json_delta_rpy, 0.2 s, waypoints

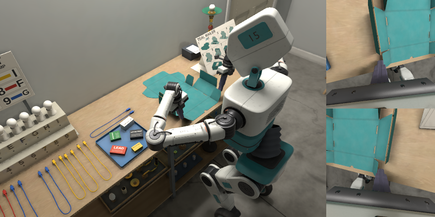R 349 -184 814, 2 23 -97, -6 -97 -23, 0. L 371 171 815, -1 -23 -97, -6 -97 23, 0. Base. Camera -308 919 1858, 54 -48 -69, -71 -71 -6

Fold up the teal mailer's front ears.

{"right": {"position": {"x": 5.0, "y": 69.9, "z": 4.7}, "rotation": {"roll": 1.5, "pitch": -0.1, "yaw": -0.1}}, "left": {"position": {"x": -4.1, "y": -70.7, "z": 3.1}, "rotation": {"roll": -1.7, "pitch": 0.1, "yaw": -0.1}}, "base": {"forward": 0.7, "left": 0.0, "turn_left": 0.0}}
